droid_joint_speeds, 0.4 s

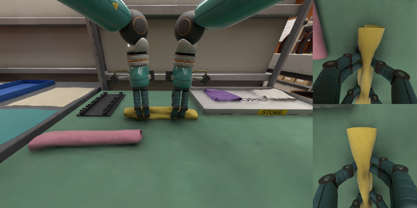R joints 100 36 -101 74 108 -64 -127, 529 -65 23, 0 7 -100, -100 -2 0, 21, tips 0 -21 145, 12 18 147, -12 16 146. L joints 105 31 -107 72 -65 61 54, 527 39 25, 0 -7 -100, 100 2 0, 15, tips 0 18 144, 12 -15 146, -12 -14 146. Torso joints 483. Base. Head 0 26. Camera 200 0 211, 90 0 -44, 0 -100 0

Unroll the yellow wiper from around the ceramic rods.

[0.01, 0.01, 0.01, 0.01, 0.00, -0.02, 0.00, 0.92, 0.000, 0.003, -0.001, 0.000, 0.000, 0.000, 0.000, -0.002, 0.000, 0.01, 0.01, 0.01, 0.01, 0.01, 0.01, 0.00, 0.98, 0.000, -0.010, -0.001, 0.000, 0.009, -0.001, 0.000, 0.008, 0.000, 0.000, 0.000, 0.000, 0.000, 0.00, 0.00]
